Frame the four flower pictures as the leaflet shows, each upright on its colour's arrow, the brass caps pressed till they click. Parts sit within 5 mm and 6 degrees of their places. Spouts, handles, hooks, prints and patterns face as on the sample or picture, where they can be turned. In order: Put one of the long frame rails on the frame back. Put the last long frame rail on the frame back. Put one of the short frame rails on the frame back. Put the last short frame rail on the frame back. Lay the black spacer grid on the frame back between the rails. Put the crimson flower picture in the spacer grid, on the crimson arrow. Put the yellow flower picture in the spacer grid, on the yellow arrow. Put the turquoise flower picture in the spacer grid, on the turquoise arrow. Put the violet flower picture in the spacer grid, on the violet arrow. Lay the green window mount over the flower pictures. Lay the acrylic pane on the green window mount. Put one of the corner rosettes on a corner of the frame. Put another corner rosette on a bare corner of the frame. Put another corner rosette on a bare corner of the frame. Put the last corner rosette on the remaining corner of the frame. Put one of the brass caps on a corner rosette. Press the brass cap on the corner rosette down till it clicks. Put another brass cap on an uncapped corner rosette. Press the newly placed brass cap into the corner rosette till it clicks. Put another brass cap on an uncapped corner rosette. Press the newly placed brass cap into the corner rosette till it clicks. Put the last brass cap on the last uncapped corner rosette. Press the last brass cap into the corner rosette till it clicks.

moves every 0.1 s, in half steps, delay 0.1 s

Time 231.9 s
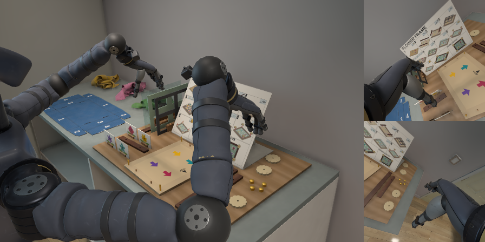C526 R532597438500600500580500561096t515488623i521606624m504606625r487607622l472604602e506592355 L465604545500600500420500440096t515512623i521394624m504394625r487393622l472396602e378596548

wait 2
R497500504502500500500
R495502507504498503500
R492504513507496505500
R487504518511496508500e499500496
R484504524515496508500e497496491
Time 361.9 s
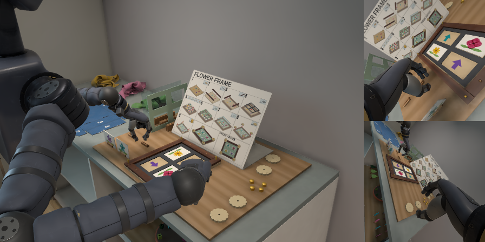C526 R504628424517591537500462593048t515515625i523578626m506578625r490540566l479539560e430590346 L448654546497600501409498458019t515470624i523436625m506436625r490460566l479461560e356617574

L426488509498462498500
L428494507498466498500
L437502504498472498500
L461504502
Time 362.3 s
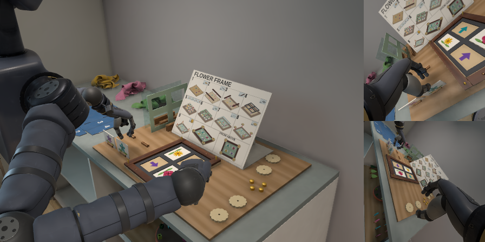C526 R504628424517591537500462593048t515515625i523578626m506578625r490540566l479539560e430591346 L432653548500600499424500436019t515470624i523436625m506436625r490460566l479461560e344618573

L488502500500496500500
hold
hold
hold
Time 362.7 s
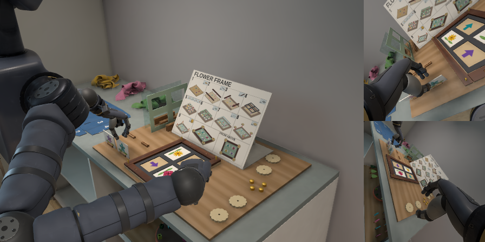C526 R504628424517591537500462593048t515515625i523578626m506578625r490540566l479539560e430590346 L431653548500600500424500435019t515470624i523436625m506436625r490460566l479461560e343618573

hold
L500514502497498504500
L504528503497498506500
L504532503
L502528500
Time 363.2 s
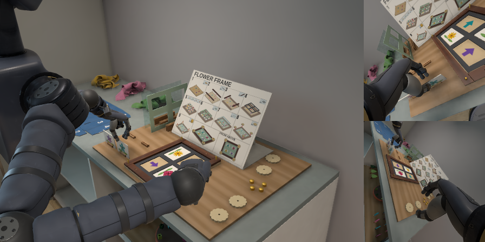C526 R504628424517591537500462593048t515515625i523578626m506578625r490540566l479539560e430590346 L432658548498600498424497435019t515470624i523436625m506436625r490460566l479461560e343619572

L498524500
L498520500
L500516500e498498502
L500510500
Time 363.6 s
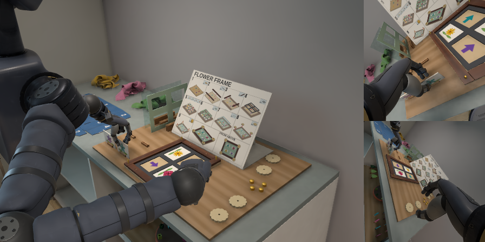C526 R504628424517591537500462593048t515515625i523578626m506578625r490540566l479539560e430590346 L431662548498600498424497435019t515470624i523436625m506436625r490460566l479461560e342620571

hold
L500502500
Lt500496500i500504500m500504500
Li500505500
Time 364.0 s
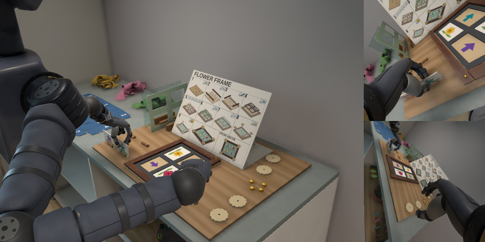C526 R504628424517591537500462593048t515515625i523578626m506578625r490540566l479539560e430590346 L432663548498600498424497435017t515469624i523437625m506437625r490460566l479461560e342620571

Lt500496500i500505500m500504500
Lt500496500i500505500m500505500
Lt500496500i500505500
Lt500496500i500506500m500505500
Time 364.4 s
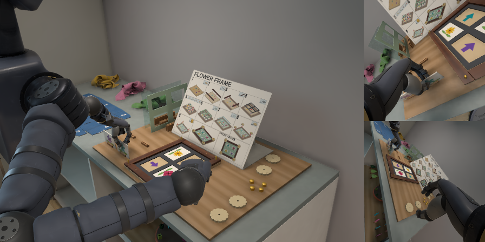C526 R504628424517591537500462593048t515515625i523578626m506578625r490540566l479539560e430590346 L432663548498600498424497435007t515464624i524443626m506442625r490460566l479461560e342620571

Lt500496500i500506500m500505500
Lt500496500m500505500
Lt500498500i500502499m500500499
Lt500494497i499503498m500501498r500500498l500500498
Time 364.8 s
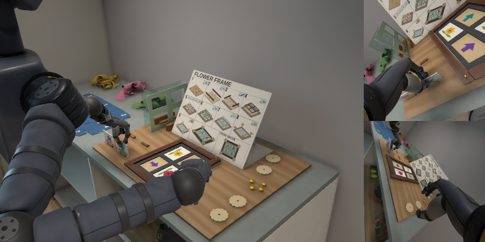C526 R504628424517591537500462593048t515515625i523578626m506578625r490540566l479539560e430590346 L432663548498600498424497435000t515462625i524447626m507447626r490460566l479461560e342620571

Lt501489496i499505498m499503498r500500497l501500497
Lt501489496i498506498r500500497
Lm500504498r500500497l501499497
Li498507497m500505498r500500497
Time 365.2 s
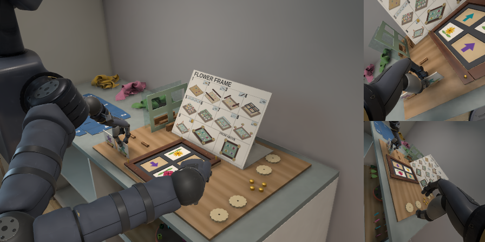C526 R504628424517591537500462593048t515515625i523578626m506578625r490540566l479539560e430590346 L432663548498600498424497435000t515461624i524447626m506446625r490460563l479461557e342620571

L500498500r500500497l500500498
L500492500r500500497l500500498
L500484500
L500472500m500504498r500499497l500499498
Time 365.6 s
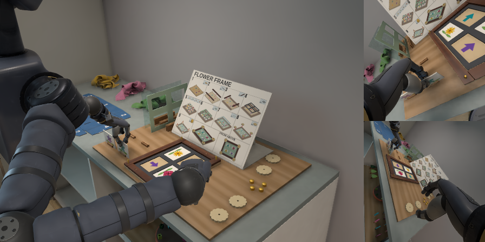C526 R504628424517591537500462593048t515515625i523578626m506578625r490540566l479539560e430590346 L432662548498600498424497435000t515461624i524448625m506447625r490460560l479460554e343620572

L504462499500502500500
L521454495498510502500
L540448488497520504500i499506498r499499499l500499498
L557448483497528506500
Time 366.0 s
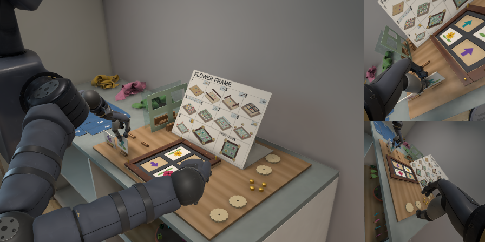C526 R504628424517591537500462593048t515515625i523578626m506578625r490540566l479539560e430590346 L434653547497600498421496439000t515461624i524448625m507447625r490459557l479459552e349618574

L566454480497534506500
L564470479497536506500t502489496m499504498r500499499
L558488479497536506500
L552500478497536506500
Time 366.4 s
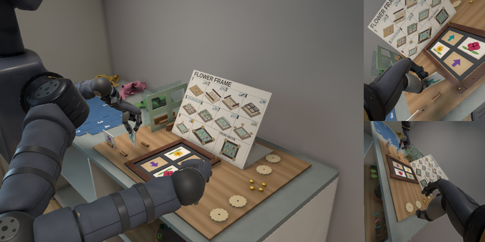C526 R504628424517591537500462593048t515515625i523578626m506578625r490540566l479539560e430590346 L448645543492600497409491460000t515461624i524448626m506447625r490458556l478458551e363616575

L550504477497536504500e546486501
L550506477497536504500
L550508477499536506500
L550508477499536506500
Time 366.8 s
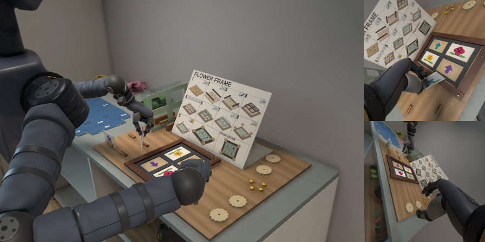C526 R504628424517591537500462593048t515515625i523578626m506578625r490540566l479539560e430590346 L458646538487599498402487486000t515461624i524448626m506447625r490458556l478458551e374613575

L550508477499536506500
L550508477499536506500
L550506475501536506500
L548506475501536504500
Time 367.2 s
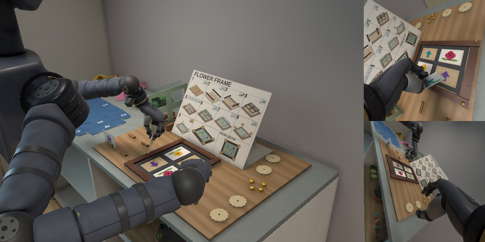C526 R504628424517591537500462593048t515515625i523578626m506578625r490540566l479539560e430590346 L470648533481598503403481516000t515461624i524448626m506447625r490458556l478458551e386611571

L548508477501536504500
L550508477501536506500
L550508477501536506500
L550510479503536505500
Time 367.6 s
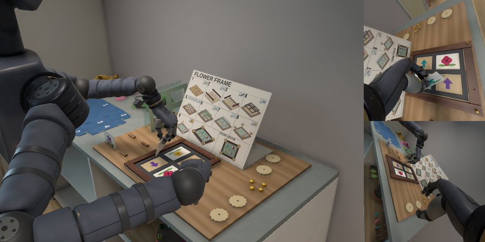C526 R504628424517591537500462593048t515515625i523578626m506578625r490540566l479539560e430590346 L479650528479597509410477538000t515461624i524448626m506447625r490458556l478458551e398607566

L551514484503536505500
L552516490503536505500
L553522496503536505500
L552526502504534503500e557468456
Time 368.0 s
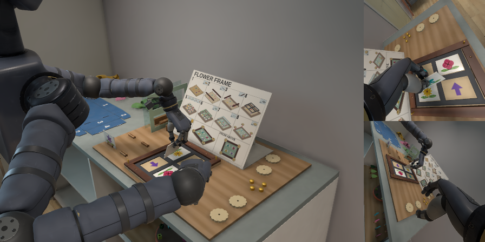C526 R504628424517591537500462593048t515515625i523578626m506578625r490540566l479539560e430590346 L490653526478596517424472559000t515461624i524448626m506447625r490458556l478458551e411603556

L548526505504532503500e555462456
L535518507504524503500e542468462
L522512503504516501500e527480472
L510506504
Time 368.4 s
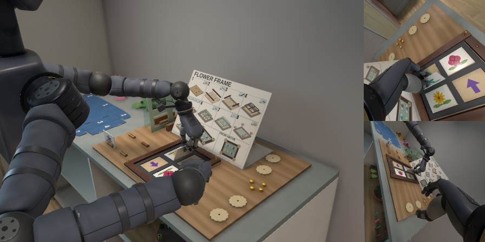C526 R504628424517591537500462593048t515515625i523578626m506578625r490540566l479539560e430591346 L499658527480595524439469573000t515461624i524448626m506447625r490458556l478458551e420596548

hold
L500500502
hold
hold
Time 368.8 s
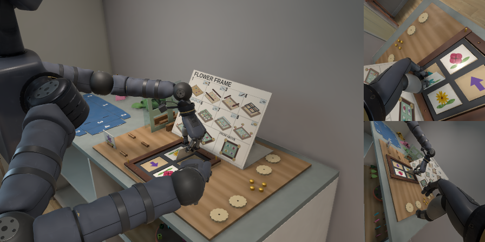C526 R504628424517591537500462593048t515515625i523578626m506578625r490540566l479539560e430590346 L500658527481595525440469574000t515461624i524448626m506447625r490458556l478458551e421596548

L500500500496498497500
L500504500495496493500e489502517
L498508502495496491500
L498510502495494491500i498507497r500499500e484504522
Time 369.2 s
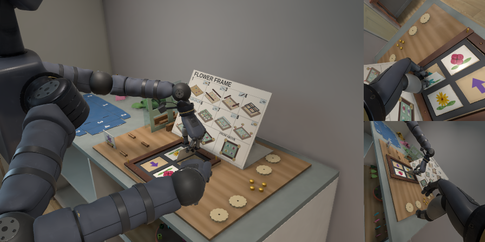C526 R504628424517591537500462593048t515515625i523578626m506578625r490540566l479539560e430590346 L500659527484596521437474573000t515461624i524448626m506447625r490457556l478458551e419597550

L500512498500496498500e499496504
L503510496507498505500e514486488
L505506495511500508500e519482481
L503502496509500505500t502492497i498505498m500503499
